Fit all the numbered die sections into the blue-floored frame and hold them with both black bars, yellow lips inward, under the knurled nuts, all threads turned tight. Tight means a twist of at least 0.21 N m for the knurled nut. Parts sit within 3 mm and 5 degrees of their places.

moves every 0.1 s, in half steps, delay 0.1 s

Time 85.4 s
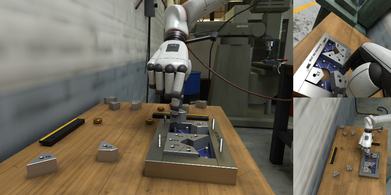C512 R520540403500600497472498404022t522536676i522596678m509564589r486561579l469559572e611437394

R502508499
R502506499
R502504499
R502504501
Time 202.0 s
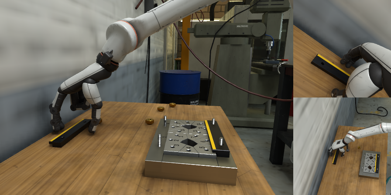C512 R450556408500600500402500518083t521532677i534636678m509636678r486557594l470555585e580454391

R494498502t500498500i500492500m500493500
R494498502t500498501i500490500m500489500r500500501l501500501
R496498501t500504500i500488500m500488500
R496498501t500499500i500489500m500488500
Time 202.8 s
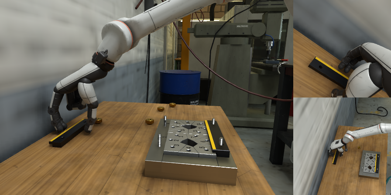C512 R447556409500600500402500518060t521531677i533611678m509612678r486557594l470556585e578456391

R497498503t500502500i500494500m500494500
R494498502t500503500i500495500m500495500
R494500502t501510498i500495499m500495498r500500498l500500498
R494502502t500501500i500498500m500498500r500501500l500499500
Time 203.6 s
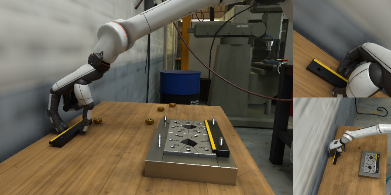C512 R444557409501600500401501517043t521535677i533598678m509599678r486557594l470555585e575459392

Rt500501500i500499500m500499500
Rt500506500i500494500m500494500
R502500501
Rt500506500i500494500m500494500
Rt500505500i500494500m500494500
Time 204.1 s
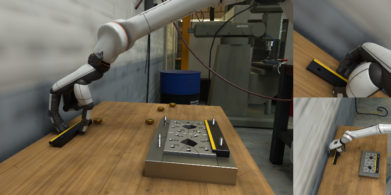C512 R444557409501600500401501517035t521538677i533594678m509594678r486557594l469555585e575459392

Rt500500499i500494500m500494500
Rt500502499i500499499m500499499
Rt501514496i499495498m500495497r500500498l501500498
Rt502526493i498490496m500491495r500500496l501501496
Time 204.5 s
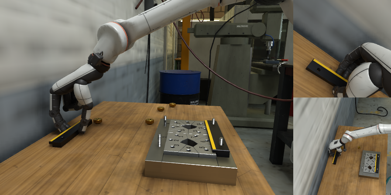C512 R444557409500600500401500517031t522538677i534590678m509590679r486557594l469555585e575459392

R502500499t503532490i498486495m499486494r500500496
Rr500500496l501501496
Ri498486496r500500496l501501497
R502498499r500500496l501501497
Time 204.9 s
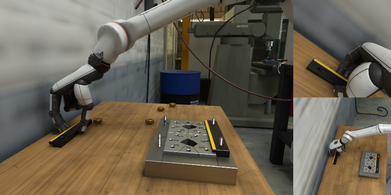C512 R445558409501600500401501517027t521541676i533589677m508590677r486557590l470557581e575459392

R502490499r500501496l500501497
R502480501
R502456501r500501496l500501497
R501430502
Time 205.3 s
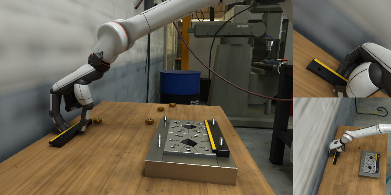C512 R445557409501600500401501517027t522541676i533590678m508590678r486558585l470558577e576459392

R504416499501506502500r499501496l500501497
R513422494500516500500
R523440492500528500500
R532464489500540500500t502529491r500502499l500500499
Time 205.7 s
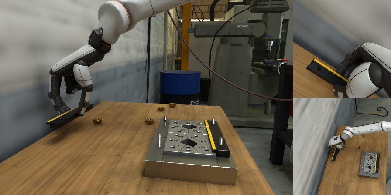C512 R446542409500600500403500522027t522542676i533590678m508590678r486559581l469559573e580454390

R538482486499548498500
R541490483501554498500
R543492482501558498500
R547494483501562498500
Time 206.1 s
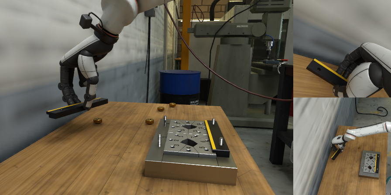C512 R453538406500600499416500555027t521542676i533590678m508590678r486560580l469559572e586449385

R551496482501568498500
R552496479501572498500
R554496479501572498500
R557496480501574496500
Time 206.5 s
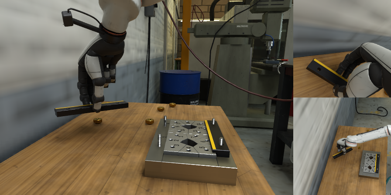C512 R463537401498600499453500589027t521542676i533590678m508590678r486560580l469559572e586449379

R555496481501574496500
R554498479499574496500
R556498478498574494500
R554498479498574494500
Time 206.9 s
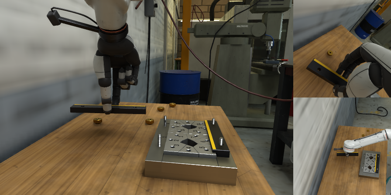C512 R475537397497600500508500600027t521542676i533590678m508590678r486560580l469559572e582453374

R555498481499574496500
R557500480499574496500
R557500480497574497500
R555500481497574497500
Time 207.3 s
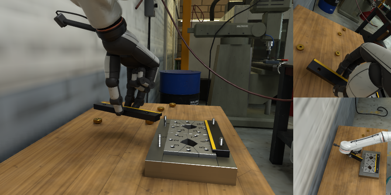C512 R487537392498600501560501580027t521542676i533590678m508590678r486560580l469559572e575458373

R557498482497574497500
R559498482497574497500
R559500482497576497500
R555500481497570497500
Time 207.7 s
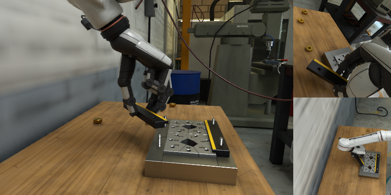C512 R498537387498600501594501535027t521542676i533590678m508590678r486560580l469559572e574459376

R552498484497564497500
R542498486497550497500
R529498492498534499500
R517498495496518499500
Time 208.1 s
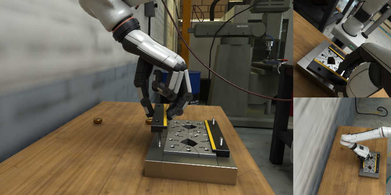C512 R508538383499600502599501489027t521542676i533590678m508590678r486560580l469559572e578455381

hold
hold
hold
hold
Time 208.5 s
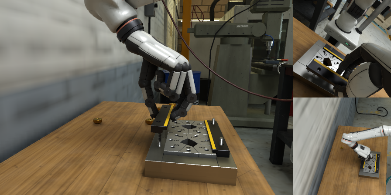C512 R510538383500600500598500481027t521542676i533590678m508590678r486560580l469559572e579454382

hold
R504494501
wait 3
R502498501
R502502501502498499500
R502506501
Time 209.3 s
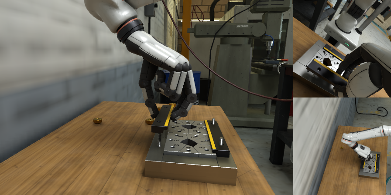C512 R510538383500600500598500481027t521542676i533590678m508590678r486560580l469559572e579454382

R502506499502498499500
R502506501
R502504501i498484495m500487495r499501499
R502504501
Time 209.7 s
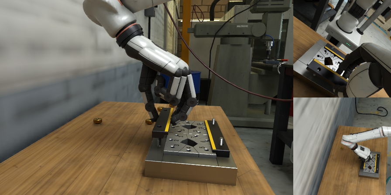C512 R510541383501600501599499483027t521542676i533590678m508590678r486560580l469559572e578455381

R502504501
R502506501
R502506501
R502506501
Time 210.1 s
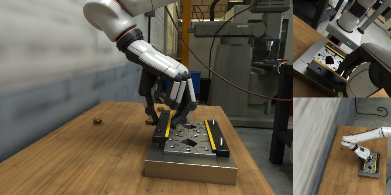C512 R510543383501600501598499483027t521542676i533590678m509590678r485561579l468559572e578455381

R502504501
R502502501
R502502501
R502502501
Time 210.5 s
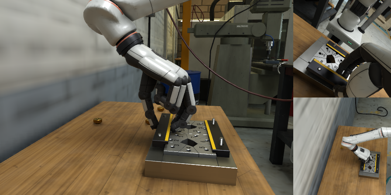C512 R510545383501600501598499483027t521542676i533590678m509590678r485561579l468559572e577456381

hold
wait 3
R502496499t501522494i499488497m500490496
Rt500507498i500496499m500496499
R502494501t500499500i500501500m500501500
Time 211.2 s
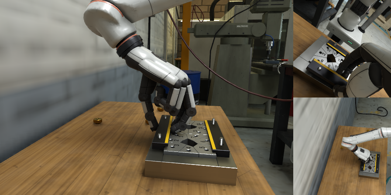C512 R510546383501600501598499483028t521541676i534590678m509590678r485561579l468559572e577456381

R502490501t500499500
R502484501t500499500i499502500m500502500
R502480501t500495500i500506500m500506500r500498503l501498503
R502466501i500506500m500506500r500499505l500499505
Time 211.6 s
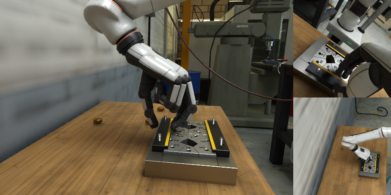C512 R510544383501600501598500483031t521540676i533592678m509592678r485561579l468559572e578456381

R502452501r501496507l501498508
R502458501r500498508l501498506
R502476501r500500506l501500504
R502490501r500501505l501500502
